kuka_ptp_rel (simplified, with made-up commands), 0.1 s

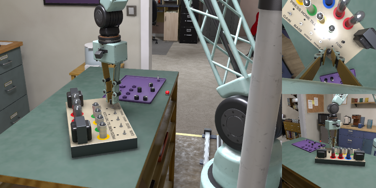R joints 21 29 116 0 35 -103, 644 -237 98, 0 -1 -100, 99 -14 0, 21. Torso joints 101. Base. Camera -98 750 595, 48 -80 -37, -86 -52 -1

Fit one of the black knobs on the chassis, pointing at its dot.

PTP_REL {A1 0.00, A2 0.23, A3 0.10, A4 -0.01, A5 -0.32, A6 0.01}
GRIP(0.0)
